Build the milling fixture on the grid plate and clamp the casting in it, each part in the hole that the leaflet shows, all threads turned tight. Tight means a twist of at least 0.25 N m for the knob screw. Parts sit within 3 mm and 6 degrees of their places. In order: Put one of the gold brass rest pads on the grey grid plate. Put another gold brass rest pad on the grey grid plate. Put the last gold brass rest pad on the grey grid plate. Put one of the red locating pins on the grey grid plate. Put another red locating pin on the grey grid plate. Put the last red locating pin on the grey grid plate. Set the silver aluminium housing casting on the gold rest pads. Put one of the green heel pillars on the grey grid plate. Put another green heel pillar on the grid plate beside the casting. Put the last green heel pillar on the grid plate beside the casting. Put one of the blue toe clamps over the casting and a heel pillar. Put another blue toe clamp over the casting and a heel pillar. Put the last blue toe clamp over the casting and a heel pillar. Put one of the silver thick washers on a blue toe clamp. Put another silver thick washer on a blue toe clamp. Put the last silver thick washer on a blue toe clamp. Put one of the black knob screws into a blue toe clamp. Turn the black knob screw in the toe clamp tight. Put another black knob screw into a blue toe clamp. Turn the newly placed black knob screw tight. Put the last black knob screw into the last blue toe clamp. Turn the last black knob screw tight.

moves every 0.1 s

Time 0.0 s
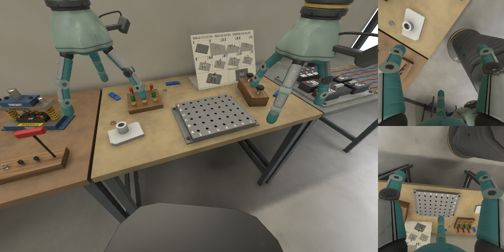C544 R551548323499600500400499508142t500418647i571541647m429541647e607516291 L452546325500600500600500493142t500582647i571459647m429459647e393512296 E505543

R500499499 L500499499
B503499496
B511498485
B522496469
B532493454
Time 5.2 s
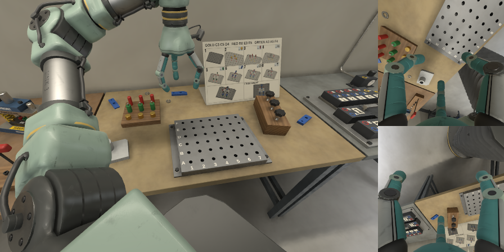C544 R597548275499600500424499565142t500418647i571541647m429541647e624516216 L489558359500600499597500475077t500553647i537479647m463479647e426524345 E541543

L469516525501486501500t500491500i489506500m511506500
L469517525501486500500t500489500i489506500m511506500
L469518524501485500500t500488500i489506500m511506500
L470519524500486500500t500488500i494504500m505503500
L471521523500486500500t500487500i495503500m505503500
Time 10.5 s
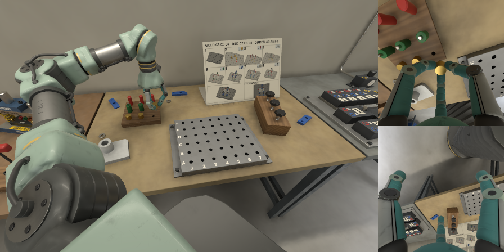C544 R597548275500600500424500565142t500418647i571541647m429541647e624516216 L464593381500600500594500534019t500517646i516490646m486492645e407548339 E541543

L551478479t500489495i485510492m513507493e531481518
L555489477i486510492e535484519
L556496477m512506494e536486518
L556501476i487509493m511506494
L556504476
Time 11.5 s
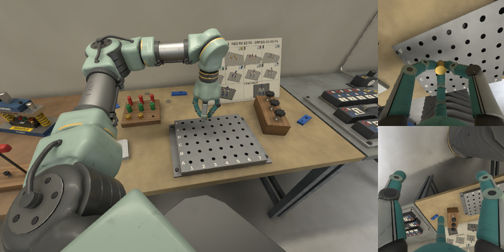C544 R597548275500600500424500565142t500418647i571541647m429541647e624516216 L516595361500600500594500533019t500517646i516491646m486492645e444540355 E541543

L542519482t500491496m509505495
L527519488i489507495m509505496
L513515494t500492496m508505496
L502509498i490507495m508504496
hold
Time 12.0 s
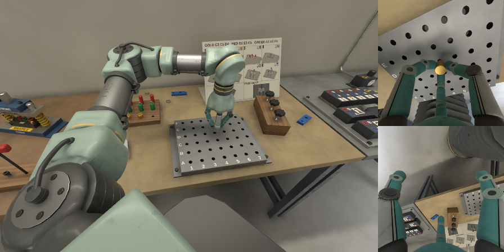C544 R597548275499600500424499565142t500418647i571541647m429541647e624516216 L525602357500600500594500534019t500517646i516491646m486492645e455544357 E541543

L499499499t500493497
L500498499
hold
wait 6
L498499498
L497500497
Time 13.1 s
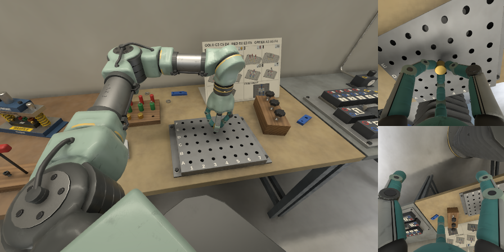C544 R597548275499600500424499565142t500418647i571541647m429541647e624516216 L525602357500600500594500534019t500517646i516491646m486492645e455544357 E541543

L498502497
L499504497
L500505498
L499505499
L499505499
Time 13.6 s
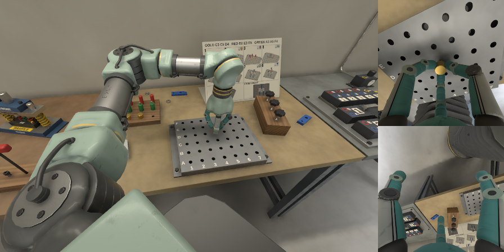C544 R597548275499600500424499565142t500418647i571541647m429541647e624516216 L525605357500600500594500534019t500517646i517491646m486492645e454546357 E541543

L499506499
L500506499
L500505499
L500504499t500496498i494504497m504503498
Lt500499500i499500500m501500500
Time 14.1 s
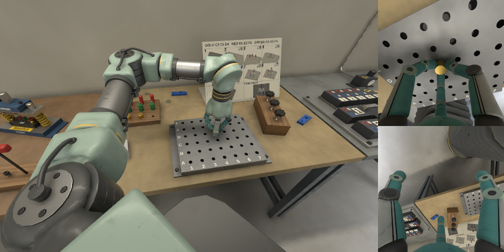C544 R597548275499600500424499565142t500418647i571541647m429541647e624516216 L525608357500600500594500533019t500518646i517491646m486492645e454548357 E541543

Lt500501500i501499500m499499500
Lt500503500i502499500m498499500
L499499499t500504500i503499500m497498500
hold
hold
Lt500501500m498499501
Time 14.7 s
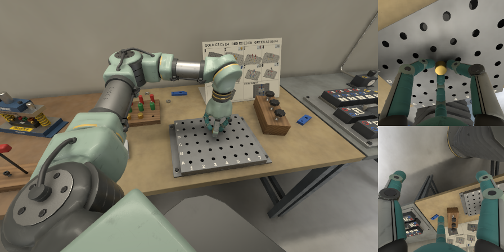C544 R597548275499600500424499565142t500418647i571541647m429541647e624516216 L524608357500600500594500533028t500522647i520489647m483489646e454548357 E541543

L500495499t500501500i500499500m498499501
L500490499m498499501
L495481500500499501500
L485471502
L472466506501497500500m499500500
